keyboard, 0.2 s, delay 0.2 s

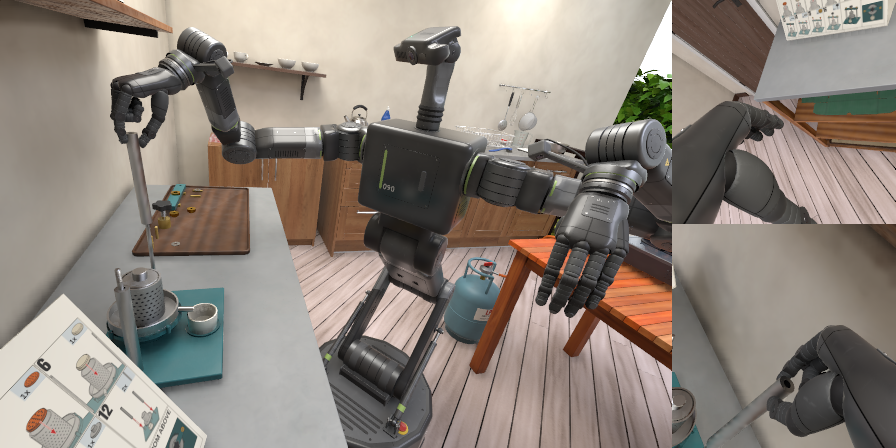R -346 152 590, -17 95 -25, -54 -30 -78, 6, tips 16 33 124, 15 63 125, 7 44 66, -9 40 58, -20 38 54. L 354 240 400, 0 100 0, 60 0 80, 96, tips 15 12 123, 21 -106 124, 4 -106 125, -13 -107 122, -28 -104 102. Base. Camera 535, 5 42 91, 99 -13 0

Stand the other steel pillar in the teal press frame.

R> f2 x6
